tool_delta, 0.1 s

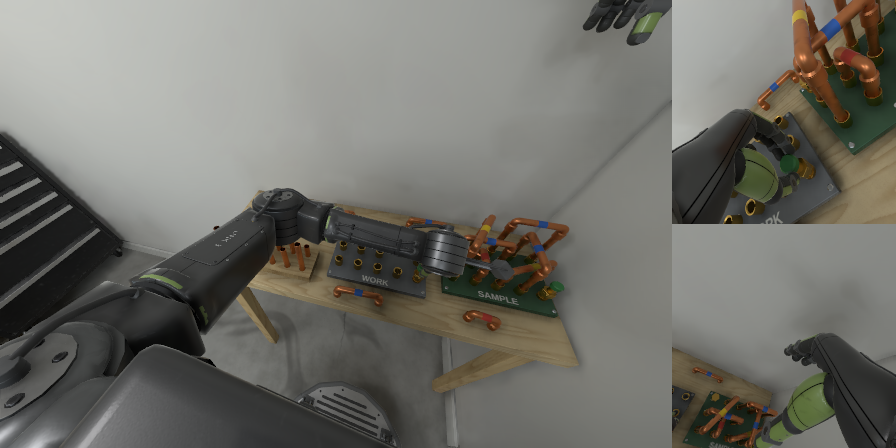R 341 37 362, 0 100 0, 36 0 93, 96, tips 15 -12 123, 21 106 124, 4 106 125, -13 107 122, -28 104 102. L 221 492 304, 0 100 1, -33 1 -94, 21, tips 15 -27 124, 24 -63 126, 6 -63 125, -10 -40 66, -21 -39 60. Base. Camera 559, 0 74 68, 100 0 0

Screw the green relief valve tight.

R500500500500500500500 L500500500500500500499t500502500i500500499m500505500r500500500l500500500 B500500500
